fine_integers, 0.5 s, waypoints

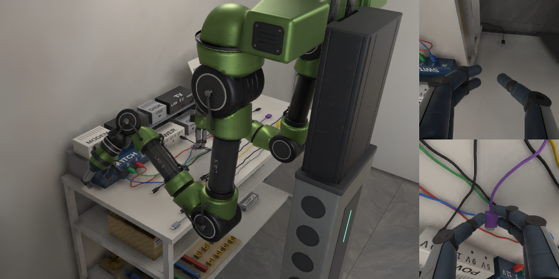R 516 -261 834, 5 10 -99, -71 70 4, 12, tips 0 -13 144, 12 14 146, -12 19 147. L 493 275 971, 43 -1 -90, 1 100 0, 24, tips 0 21 145, 12 -20 147, -12 -20 147. Base. Camera -386 951 1764, 49 -70 -51, -81 -59 3
51563,-26071,83406,-11832,28217,1112,1175,0,-1251,14412,1151,1418,14570,-1152,1852,14699,49266,27531,97138,121,26987,-77,2391,0,2121,14534,1151,-1979,14675,-1151,-1979,14675,0,0,0

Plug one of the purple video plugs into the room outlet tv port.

57411,-44414,82796,-2401,30498,853,0,0,165,13788,1151,496,14195,-1152,261,14107,49278,27513,97128,122,26989,-61,2306,0,2084,14535,1151,-2013,14685,-1151,-2013,14685,1,2,0
